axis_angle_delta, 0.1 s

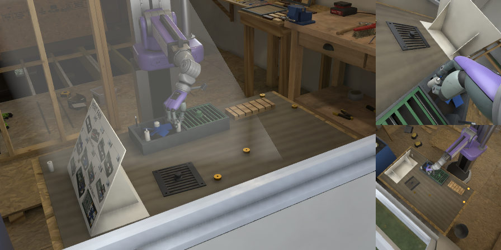R 632 -68 93, 2 -1 -100, 50 -87 2, 8, tips 15 35 121, 23 62 123, 6 54 122, -8 29 64, -17 31 56. Base. Camera 2050 -363 870, -85 20 -48, 27 96 -7

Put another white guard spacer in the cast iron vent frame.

gripper: 0.0; thumb: 0.1 0.4 -0.1; index: -0.1 -0.4 -0.1; middle: 0.0 0.0 0.0; ring: 0.0 0.0 -0.1; little: 0.0 0.0 0.1
